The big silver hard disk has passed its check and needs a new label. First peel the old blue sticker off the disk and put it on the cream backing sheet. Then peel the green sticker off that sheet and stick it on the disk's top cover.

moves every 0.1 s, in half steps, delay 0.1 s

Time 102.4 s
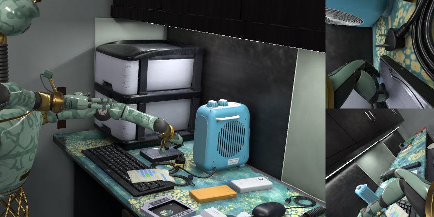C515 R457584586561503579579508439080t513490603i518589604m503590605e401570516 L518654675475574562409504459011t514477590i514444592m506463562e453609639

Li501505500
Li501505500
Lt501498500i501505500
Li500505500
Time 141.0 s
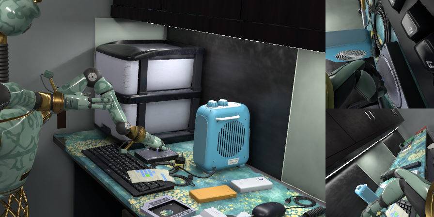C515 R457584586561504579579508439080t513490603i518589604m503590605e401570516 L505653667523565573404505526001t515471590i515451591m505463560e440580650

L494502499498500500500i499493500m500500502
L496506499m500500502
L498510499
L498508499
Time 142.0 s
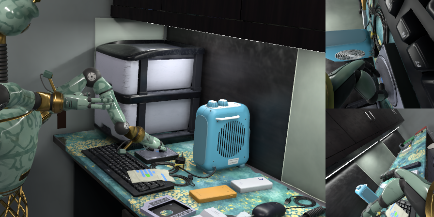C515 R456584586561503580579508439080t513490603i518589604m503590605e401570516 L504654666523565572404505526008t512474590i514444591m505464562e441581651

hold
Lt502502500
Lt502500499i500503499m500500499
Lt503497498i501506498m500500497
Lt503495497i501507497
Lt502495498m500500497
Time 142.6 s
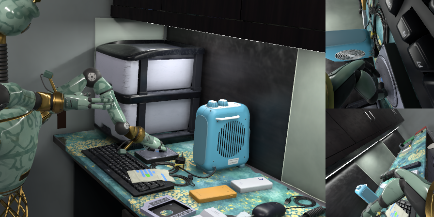C515 R457584586561503579579508439080t513490603i518589604m503590605e401570516 L504654667523565572404505526005t513472589i515445591m505464561e441581651

Lt501496499i501507498m500500497
hold
Lt501498500m500500497
L494504499t501498500i501506498
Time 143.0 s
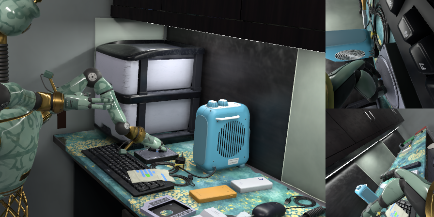C515 R457584586561504579579508439080t513490603i518589604m503590605e401570516 L504655666523565572404505526000t515468588i515449590m505464557e441581651

Lt501498500m500500497
Lt501497500i501506499
Lm500500498
L498504500i501506498m500499498
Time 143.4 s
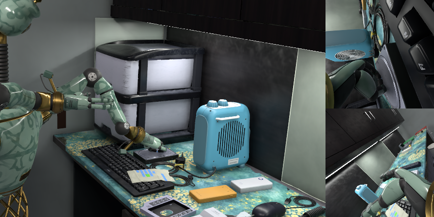C515 R457584586561503579579508439080t513490603i518589604m503590605e401570516 L504654666523565572404506526000t515465588i515451590m505464554e441581651

L501504504t500498500i501506498
L506504509t500498499i501506498
L514504513t500498500
L518504516t500497500
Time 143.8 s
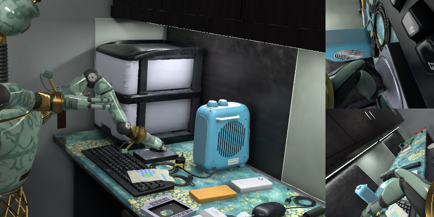C515 R456584586561503580579507439080t513490603i518589604m503590605e401570516 L506654667523565572404505526000t515465587i516455589m505463553e441582650

L522504515502500500500t500499500i500502500
L524504515504500499500t500501501i500500501m500499499
L524506515506500499500t500502502i500499502m500500501
L522506515506500499500t500502502m500501503
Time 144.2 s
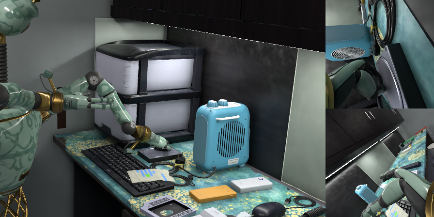C515 R456584586561503579579508439080t513490603i518589604m503590605e401570516 L511654670523564573403505526000t515465588i516455589m505462552e443584650

L520506514506500499500t500502502m500501505
L515506513508500498500m500501505
L511506510508500498500m500500504
L508506508t500502501i499498501m500500503
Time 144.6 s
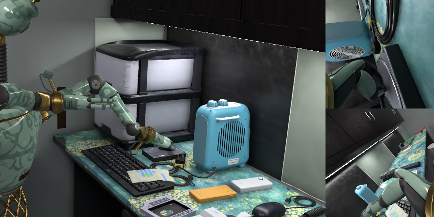C515 R456584586561503579579508439080t513490603i518589604m503590605e401570516 L514654672524560577404505526000t515466589i516455590m505464557e445587648

Lm500500502
Lm500500502
hold
hold
L499498502t500502502i500498502
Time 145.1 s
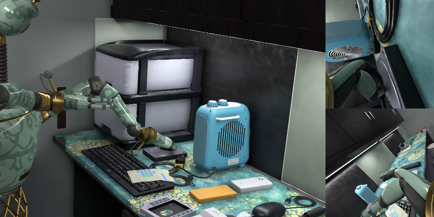C515 R457584586561503579579508439080t513490603i518589604m503590605e401570516 L515654673524559577404505526000t515467588i516454590m505464560e446588647

L495490503t500505502i499495502m500500501
L482484502500504500500t500509502i499492501m500500502
L471482501500506500500t500509501i499492500e481480523
L475486498
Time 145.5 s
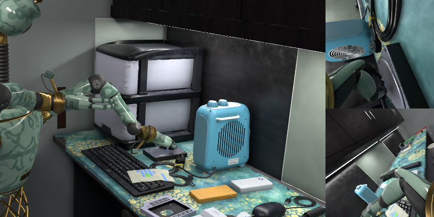C515 R457585586561504579579508439080t513490603i518589604m503590605e401570516 L515653673525559577404505527001t515471590i515450592m505464561e444585649

hold
L498498499
hold
hold
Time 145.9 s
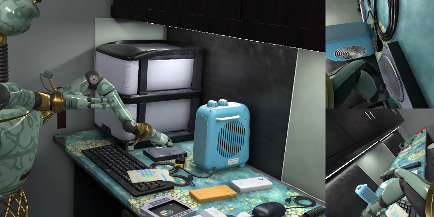C515 R456584586561503579579507439080t513490603i518589604m503590605e401570515 L512651673526559576404505528010t515477591i515445592m505464562e442583651

L500504500
L502506500501502498500
L500510500
L498512499
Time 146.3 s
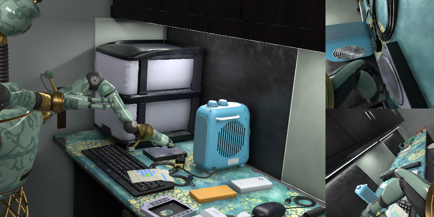C515 R457584586561504579579508439080t513490603i518589604m503590605e401570516 L513652673526559577404505529010t515477591i515444592m505464562e443584651

L498514499
L498512499
L498510499t501500500
hold
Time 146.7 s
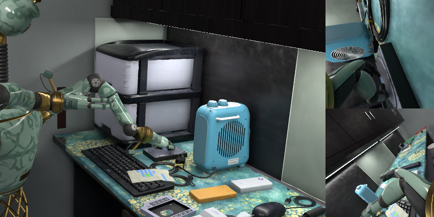C515 R456584586561503579579507439080t513490603i518589604m503590605e401570516 L513654673527558577405506529010t512477590i515444592m505464562e444587651

hold
L500508500t503501501
Lt503497501i500504500
Lt503496501
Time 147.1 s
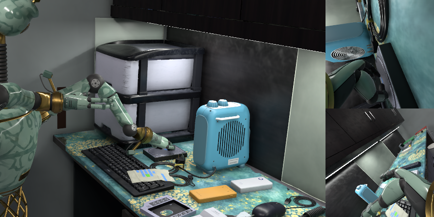C515 R456584586561503580579508439080t513490603i518589604m503590605e401570516 L513654673527558577405506529010t512476590i514445591m505464562e444587651

Li501505500
Li501505500
Li501505500
Lt502498500i501506500
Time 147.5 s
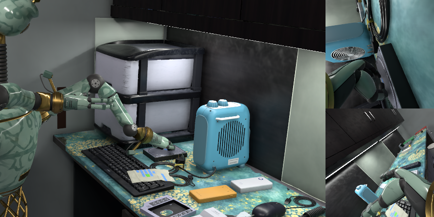C515 R457584586561503579579508439080t513490603i518589604m503590605e401570516 L513654673527558577405506529006t513474590i515447592m505464562e444587651

Lt502501499i501503498
Lt502497498i501507497m500500498
Lt502493497i502510495m500500497
L494510501t502492497i502510495
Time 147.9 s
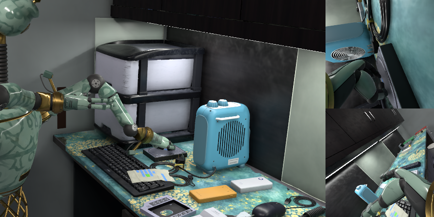C515 R457584586561503579579508439080t513490603i518589604m503590605e401570516 L513654673527558577405506529002t514471589i515449591m505464561e444587651

Lm500500497
Li501508497m500500497
Lt500498500
Li501507498m500500497
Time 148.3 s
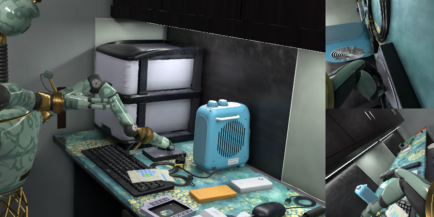C515 R457584586561503579579508439080t513490603i518589604m503590605e401570516 L513654673527558577405506529000t515465587i516452590m505464558e444587651

Lt500498500i501508497
Lt501497499m500500497
Lt500504503i500498502m500501504
hold
